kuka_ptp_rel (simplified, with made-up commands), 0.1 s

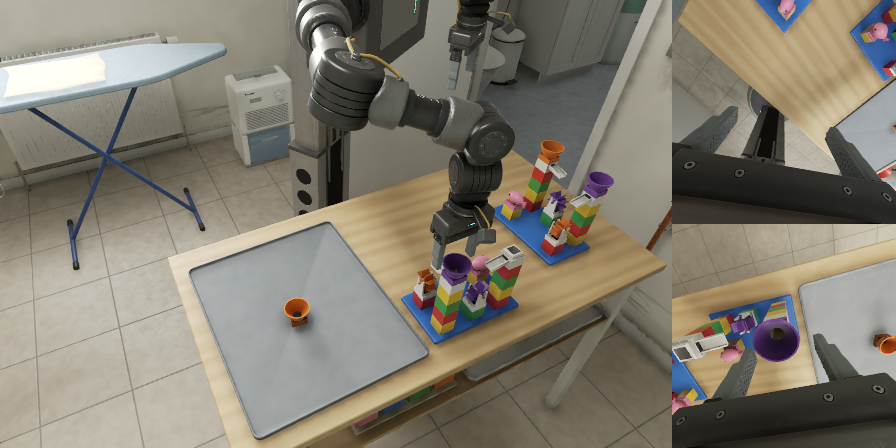R joints 98 56 -113 95 -73 3 -20, 504 -450 251, 0 0 -100, -52 -85 0, 72. L joints 122 -4 -97 126 -63 20 -137, 317 -11 411, 0 0 -100, 0 -100 0, 110. Torso joints 920. Base. Camera 656 -1144 953, -39 62 -68, 85 53 1

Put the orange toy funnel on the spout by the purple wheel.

R: PTP_REL {A1 2.55, A2 3.22, A3 -2.18, A4 3.44, A5 -0.16, A6 -0.09, A7 0.29}
R: GRIP(75.8)
L: PTP_REL {A1 0.59, A2 0.21, A3 0.48, A4 -0.21, A5 -0.07, A6 0.87, A7 -0.12}
SET_torso({t1 -5.2})
